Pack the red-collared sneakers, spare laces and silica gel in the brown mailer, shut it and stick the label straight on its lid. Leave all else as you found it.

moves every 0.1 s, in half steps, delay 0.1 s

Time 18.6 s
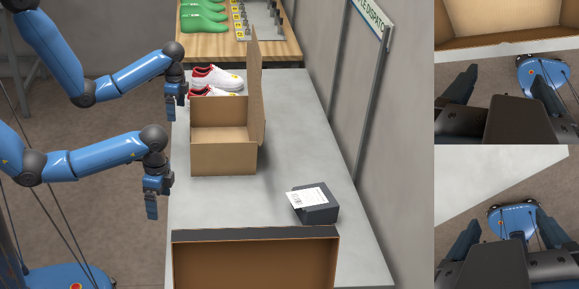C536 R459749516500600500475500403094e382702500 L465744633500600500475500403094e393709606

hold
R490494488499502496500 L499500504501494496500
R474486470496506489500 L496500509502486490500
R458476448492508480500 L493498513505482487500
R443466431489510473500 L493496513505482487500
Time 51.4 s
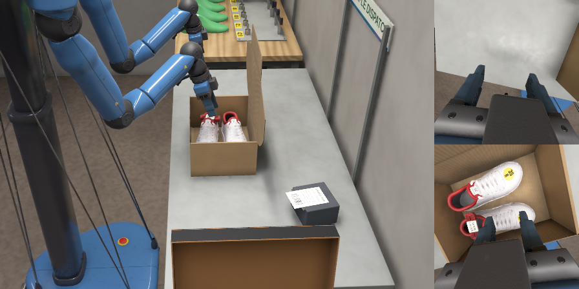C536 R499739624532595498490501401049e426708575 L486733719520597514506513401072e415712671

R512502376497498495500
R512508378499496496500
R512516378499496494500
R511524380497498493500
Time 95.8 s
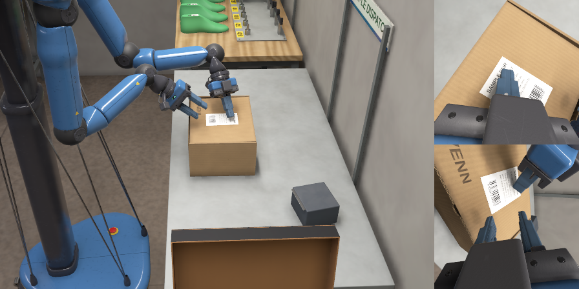C536 R489737621578562502562422502040e390714561 L512747631526577441408500460000e417707672

R517488393 L480518498
R516492415 L494514501
R514496442
R511498470 L494500501
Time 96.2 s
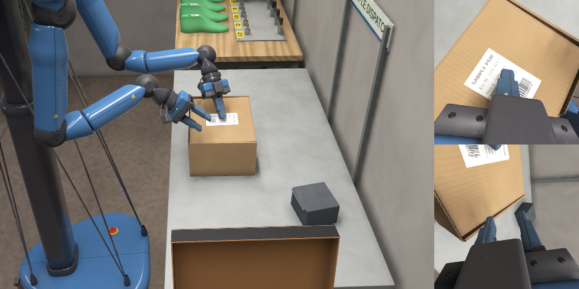C536 R492734599578562502562422501040e379712558 L507748630527576441408501460000e412709672

L484490501
L464490498
L447498499
L459510499
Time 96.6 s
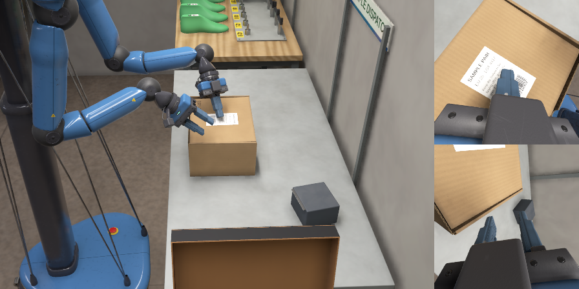C536 R494734595578562502562422501040e377712558 L503747630526577441408500460000e408710672

L482518498
L496516499
hold
hold
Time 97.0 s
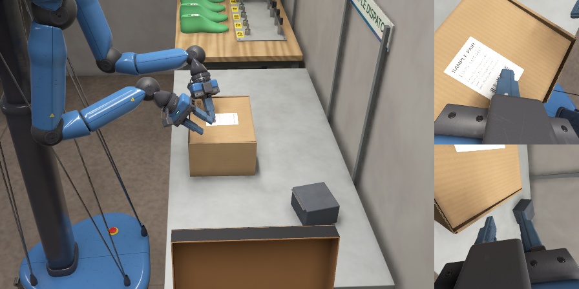C536 R493734595579562502562421501040e377712558 L497748630527576441408501460000e403712672

hold
hold
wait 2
R504500499
hold
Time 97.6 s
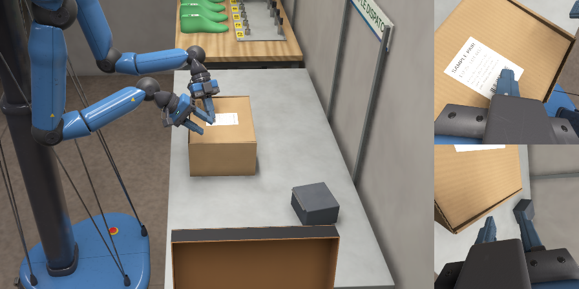C536 R493734595579562502562421501040e377712558 L497748630527576441408501460000e402712673

hold
hold
L498490502
L496468507502500502540
L494458529
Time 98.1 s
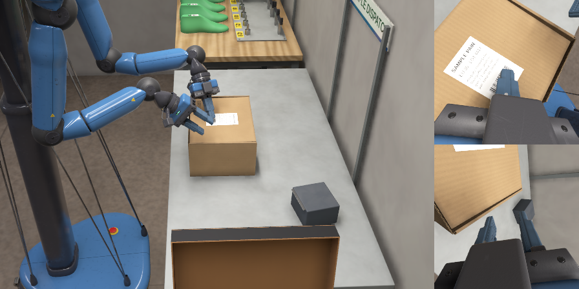C536 R493734595578562502562421501040e377712558 L497748630526576441408500460000e402712672

L486466556
L477474581
L473478598
L474480601
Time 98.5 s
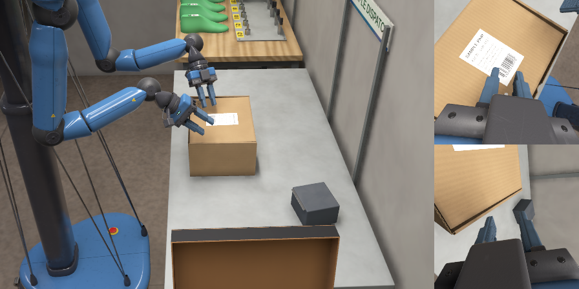C536 R494734595578562502562422501040e377712558 L494740642526577441408500460034e400712675

L476482595
L482486576
L487490552
L492494527
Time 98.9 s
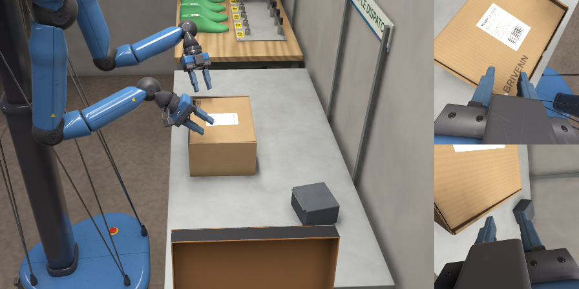C536 R494734595578562502562422501040e377712558 L488736662526577441408500460040e398713678

hold
R500500500
hold
hold
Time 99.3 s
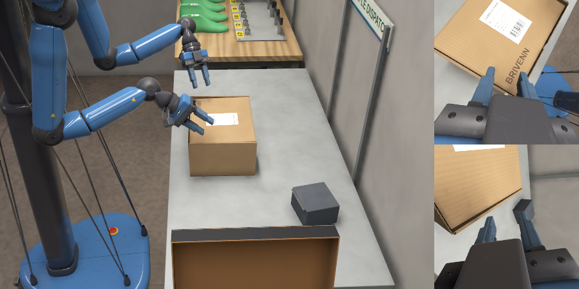C536 R494734595578562502562422501040e377712558 L487735665526577441408500460040e398713679

hold
hold
hold
hold
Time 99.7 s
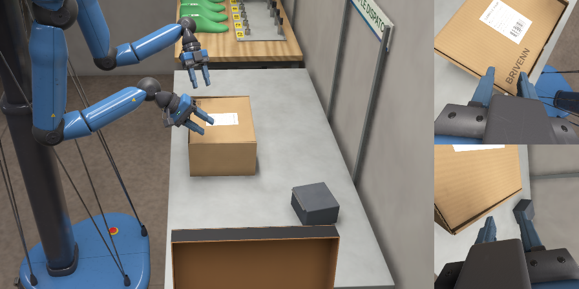C536 R494734595578562502562422501040e377712559 L487735665526577441408500460040e398713679

hold
